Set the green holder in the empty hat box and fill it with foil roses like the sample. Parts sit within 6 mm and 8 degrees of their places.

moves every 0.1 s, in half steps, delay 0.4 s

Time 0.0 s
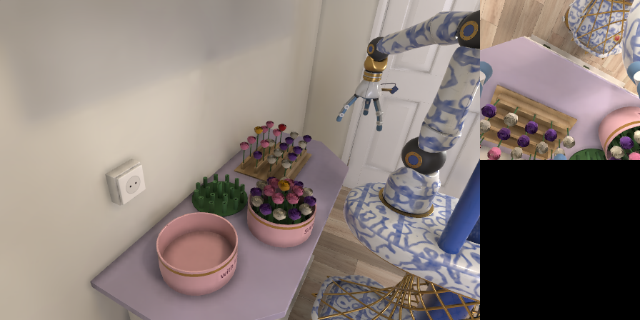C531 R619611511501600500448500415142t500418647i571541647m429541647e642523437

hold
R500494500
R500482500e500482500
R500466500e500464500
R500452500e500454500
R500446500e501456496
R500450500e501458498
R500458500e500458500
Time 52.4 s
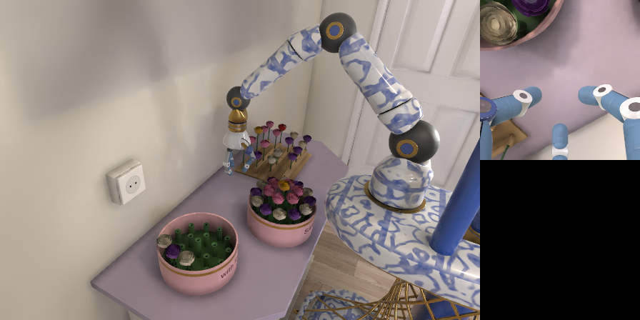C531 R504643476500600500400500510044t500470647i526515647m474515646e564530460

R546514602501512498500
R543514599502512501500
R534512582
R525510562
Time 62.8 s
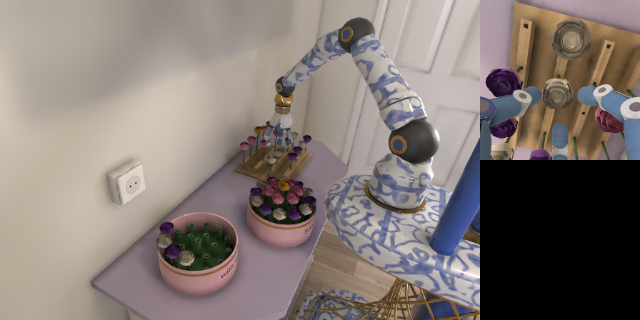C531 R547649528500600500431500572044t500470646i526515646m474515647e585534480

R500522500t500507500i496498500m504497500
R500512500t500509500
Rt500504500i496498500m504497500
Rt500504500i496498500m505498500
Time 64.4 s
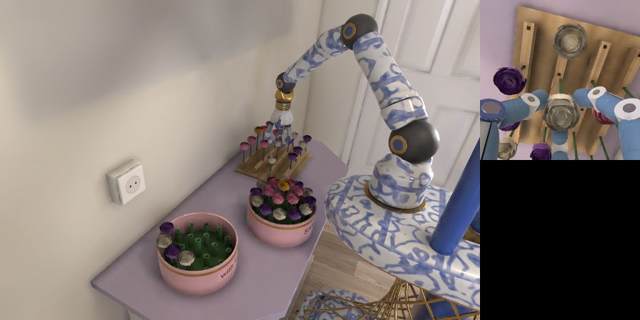C531 R547643528500600501431499572031t500478647i521512646m479512647e585532478

R427470424498498499500
R426478421
R427484419500498500500
R427486417500498500500
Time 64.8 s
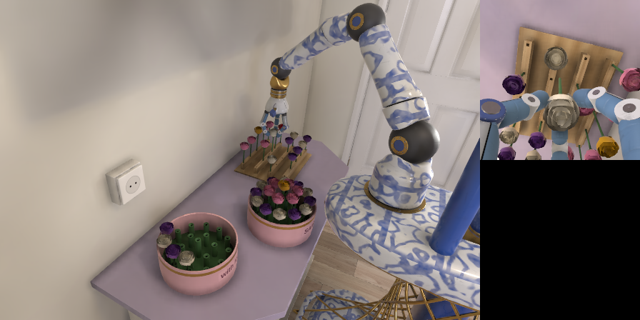C531 R538630519500600500430500572030t500479646i521512646m479512647e585524470

R430488416
R430490416498498499500
R430492416
R431494414499498502500
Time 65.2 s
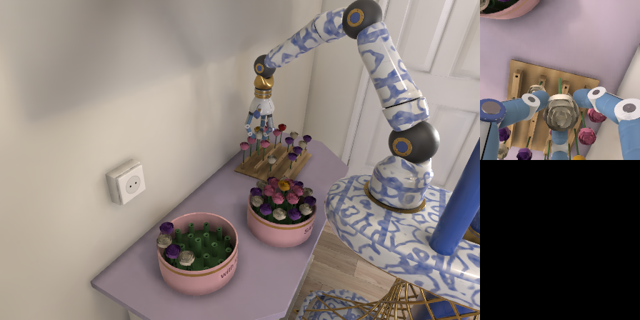C531 R523625503500600501430500571030t500479646i521512646m479512647e579522462

R431496414499496502500
R433498413
R433498413
R434500411500498500500e460520476
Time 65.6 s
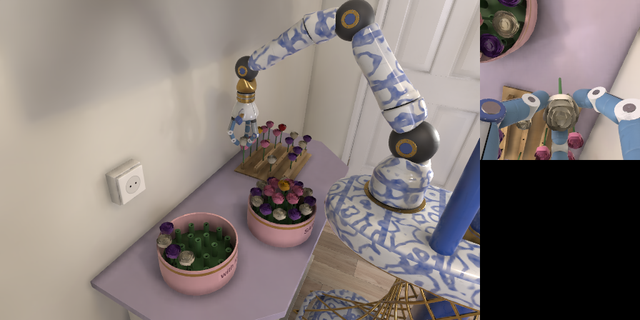C531 R509624487501600500429501570030t500479646i521512646m479512647e572522456

R437502410
R436504412499498502500
R437506410
R437508408499498502500
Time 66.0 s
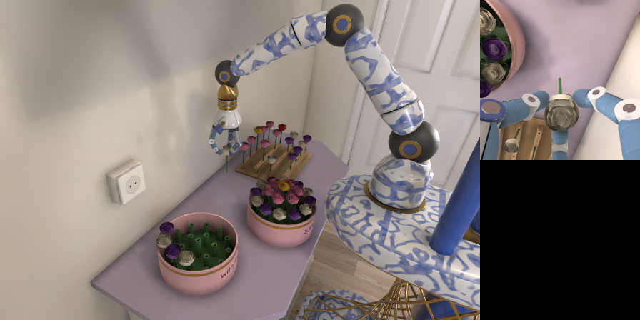C531 R493623467501600500428500569030t500479646i521512646m479512646e564524449

R439510409500498500500
R441512410500498500500i495499499m505496498
R444516409499498502500
R445524411499498502500
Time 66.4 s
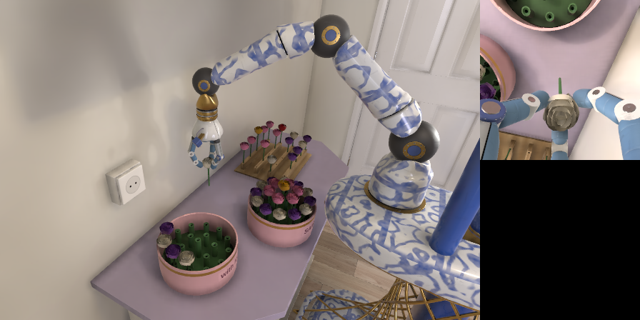C531 R479624448501600500427500568030t500479646i521512646m479512646e554530443

R451530418
R463538442i496497498
R481538467
R492524488
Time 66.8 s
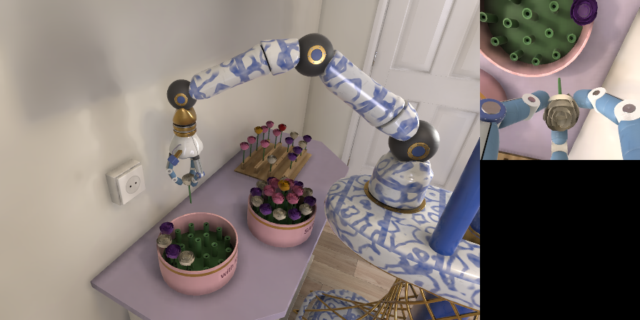C531 R468627432501600500426501567030t500479646i520512646m479511646e544539433

R497508497t500502499i497498499m504498499
hold
hold
hold
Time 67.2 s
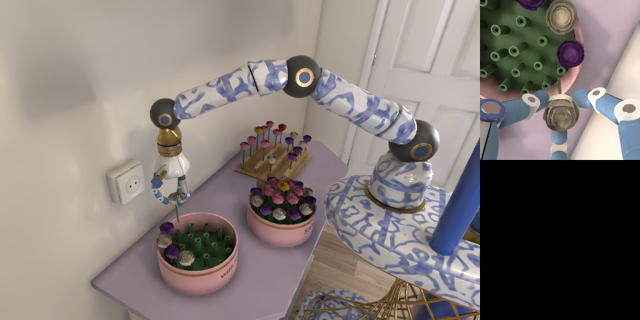C531 R459635418501600500425500567030t500479646i520512646m479511646e537549426

hold
R502500501
hold
R501498503
hold
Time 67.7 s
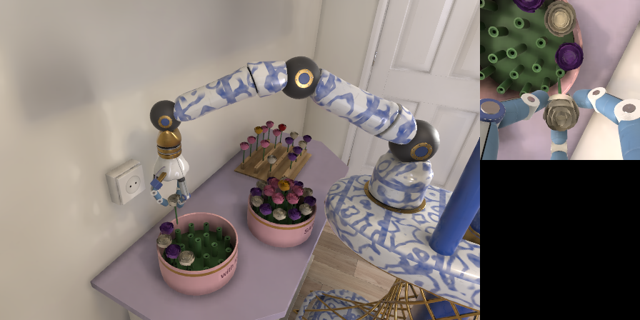C531 R459635418500600500425500567030t500478646i520512646m479511647e536550426

Ri498498499m505499498
hold
R500512500
R497530501
R497546501
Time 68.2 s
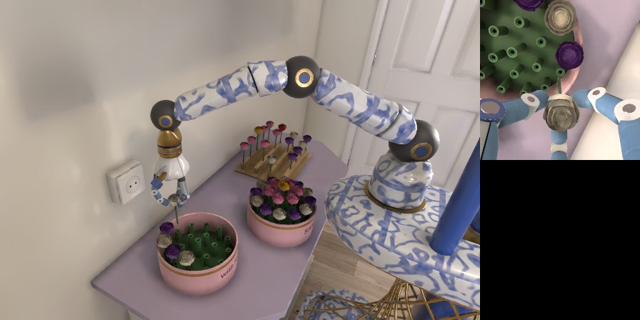C531 R459635419500600500425500567030t500478646i520512646m479511647e537550426

R499550502
R500554500i496498498m503497499
R500556500
R500546500t500501499i498499499m501499499
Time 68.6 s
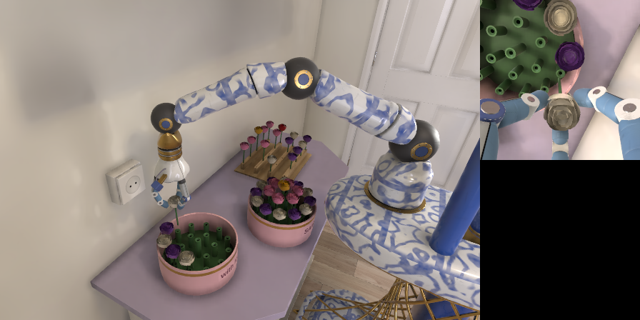C531 R459637419500600500425500567031t500478646i521512646m480512646e536551426

R500528500t500501500i500500501m501501500
R500512500t500499500i501501501m500501500
Rt500498500i502501500m499501500
Rt500497500i502501500m498501500
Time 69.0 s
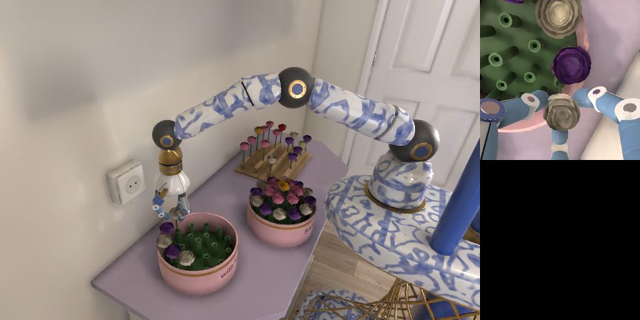C531 R459649419501600500425500567030t500478646i521512646m479512647e534557426

Rt500497500i503501500m497502500
Rt500494500i504502500m496502500
Ri502501500
R502488501i501501500
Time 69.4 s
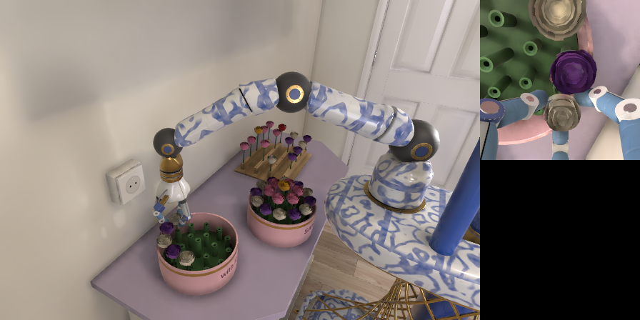C531 R459653419500600500425500567033t500477646i522513647m479513647e533559426

R502466501
R515450512500498500500
R537450532500494500500
R559458551500488500500e542426547
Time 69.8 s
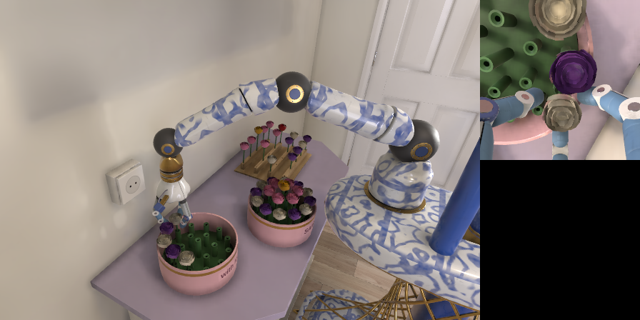C531 R459653419500600500425500567042t500472646i526514647m475515647e533559426

R576468564500482500500
R583476572499478497500
R585482574499476497500
R584488576501474498500
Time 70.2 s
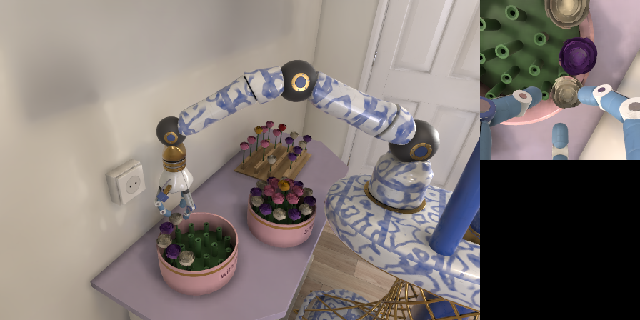C531 R462645422500600500424500565043t500470646i526515647m475515647e537550428

R586490577500474500500
R584492576500476500500
R583494578501476498500
R582496580501474498500
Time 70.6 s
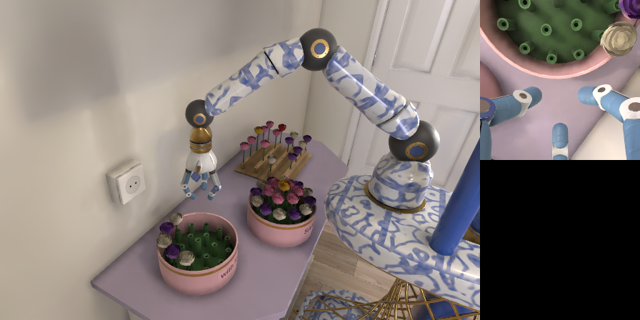C531 R479640436500600500415500553043t500470646i526515647m474515647e548535439

R582498582499474497500
R582498582499476497500
R580500581501476498500
R579502583503476499500
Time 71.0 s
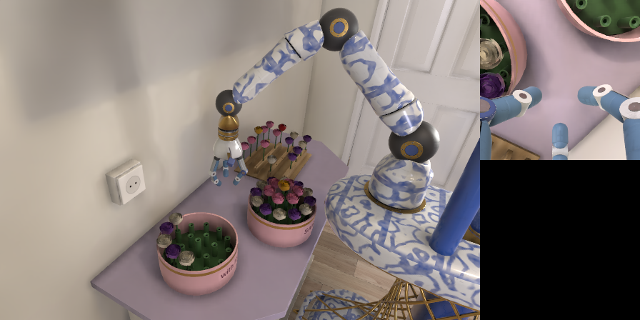C531 R495638450499600500408499539043t500470646i526515647m474515647e561525447

R579504583501476498500
R576504584501474498500e553496540
R576506584500474500500
R576508586500476500500
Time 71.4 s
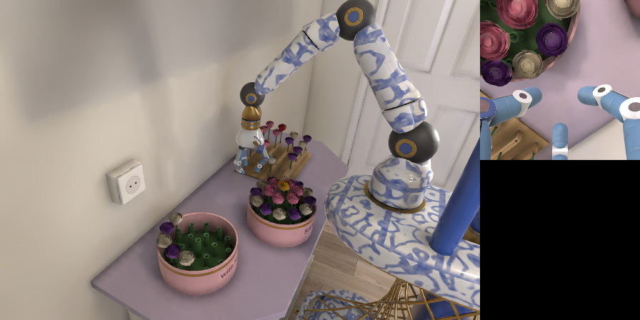C531 R513638466500600499402500521043t500470646i526515647m474515647e573521455

R576510586501476498500
R574512585501476498500
R573514587500476500500
R570520588502476501500
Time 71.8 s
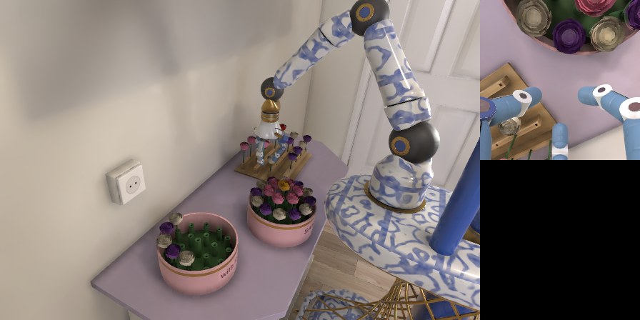C531 R531639486500600500400500500043t500470646i526515647m474515647e585520463

R567526585502480501500
R557532572503486499500
R542536551
R523528529
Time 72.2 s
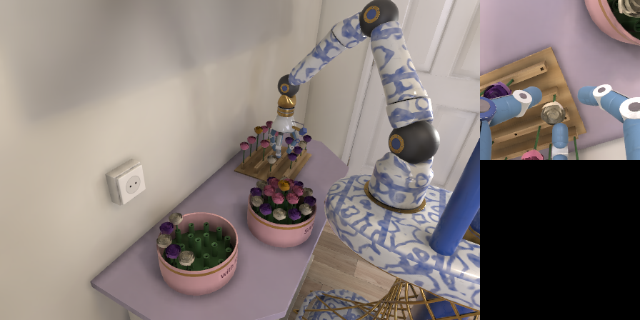C531 R547641504500600499402500482043t500470646i526515647m474515647e595522471

R509514510
R502502501500500500500
hold
hold
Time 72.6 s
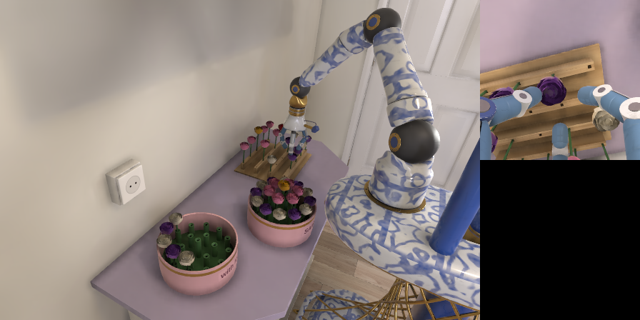C531 R559648519500600500404500472043t500470646i526515647m474515647e601528479

R498516499
R499530497
R498536499
R500530500t500502500i497499500m502498500
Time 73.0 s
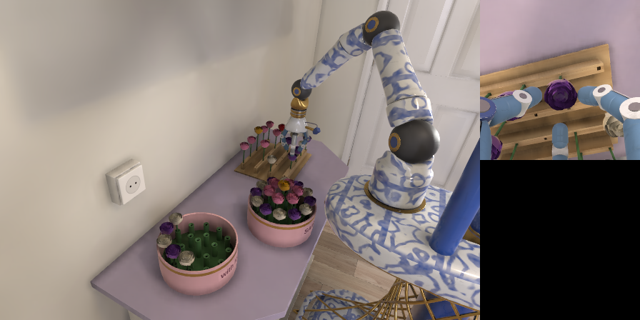C531 R561650520500600500404500472043t500470646i526515647m474515647e601529481

R500522500t500504500i495497500m504497500
R500510500
R501504498t500504500i495497500m504498500
Rt500504500i496498500m505498500
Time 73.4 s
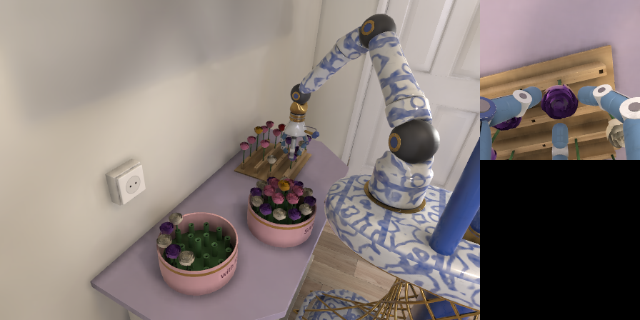C531 R561655520500600499404500472043t500470646i526515647m474515647e600532483

R500500500t500504500
Rt500501500i497498499m503498499
R500498500t500503499i493496497m505496497
R500484500t500503498
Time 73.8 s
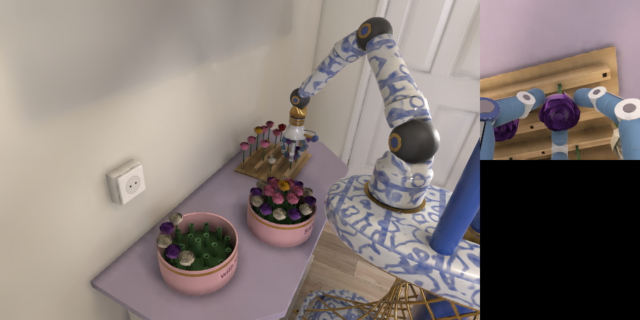C531 R561658520500600500404500472034t500474646i521512647m478512647e599534484

R500466500i494497497
R497444497m505498498
R488434491
R466444472i496497498
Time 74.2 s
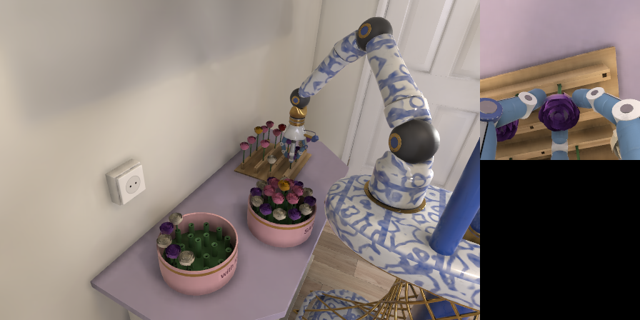C531 R561657520500600500404500472031t500475647i520511647m480511647e599534484

R441462449e479480472
R423476435500498500500
R418480429
R419482427500498500500
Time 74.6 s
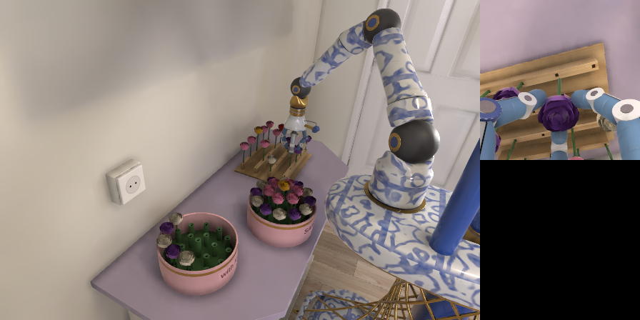C531 R559646519500600500404500472030t500476646i519511646m480511646e601528479

R418484424498498499500
R419484423
R421486423499498502500
R421486422499496502500
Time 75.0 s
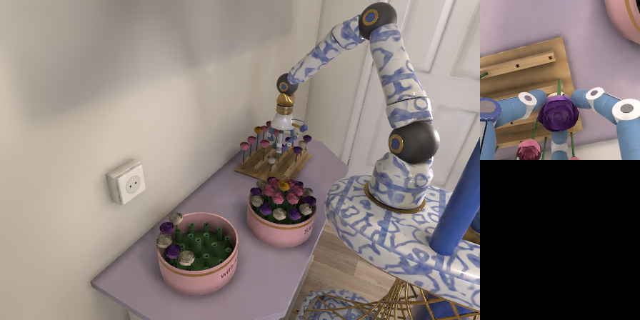C531 R545641507500600500404500471030t500476646i519511646m480511646e594524473

R421488422
R422488420
R424490420500498500500
R425490419e454514480
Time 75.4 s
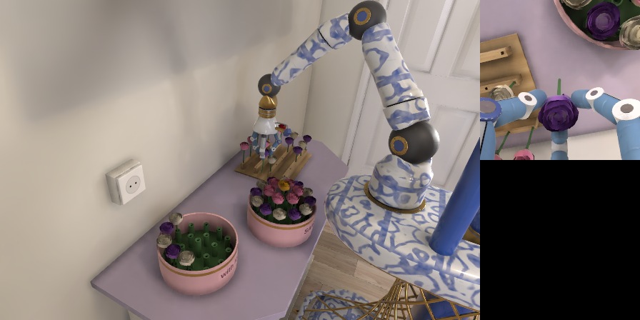C531 R528638491500600500405501470030t500476646i519511646m480511646e584523467

R425490419499498502500e452516479
R427490419499498502500
R428492416499496502500
R428492416
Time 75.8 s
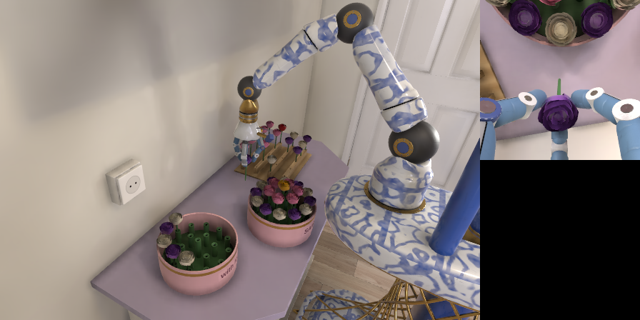C531 R509635473501600500405501468030t500476646i519511646m480511646e574524461

R429494414500498500500
R429494414500498500500
R431496414
R433498415499498502500
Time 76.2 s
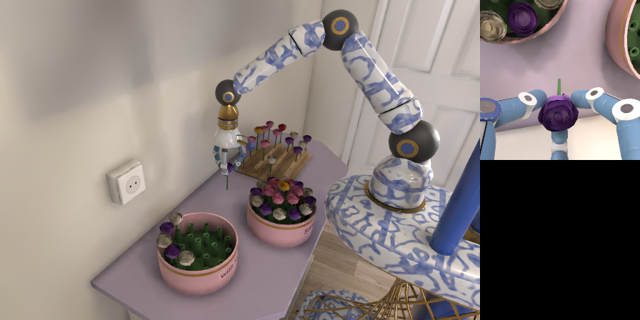C531 R493633455500600500406500466030t500476646i519511646m480511646e563528455

R438504417
R453512434499498502500
R469518458
R486514481
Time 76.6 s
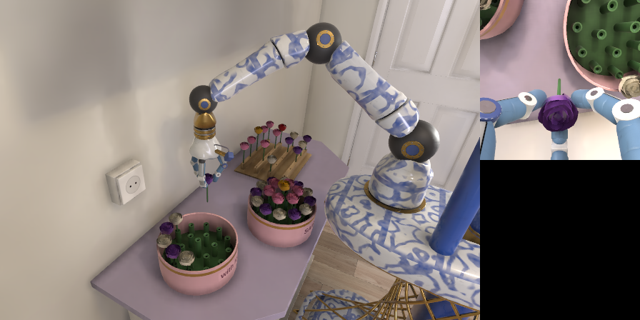C531 R478632437501600500406501465030t500476646i519511646m480511646e552534447

hold
hold
R500498500
R500502500
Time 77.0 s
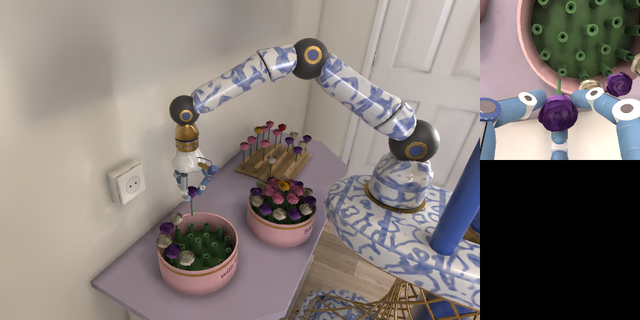C531 R469635425500600500407500464030t500476646i519511646m480511646e543542439

R501520498
R501538496
R500550496
R500554500e484530507
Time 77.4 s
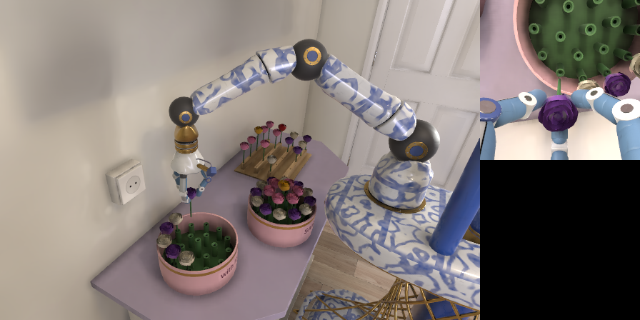C531 R469635425500600500407500464030t500476646i519511646m480511646e543543438

R498554506
R499552508i497498499m502499499
R499536504500500500500t500501500i499499500m501500500
R499520502t500499500i501500500m499500500
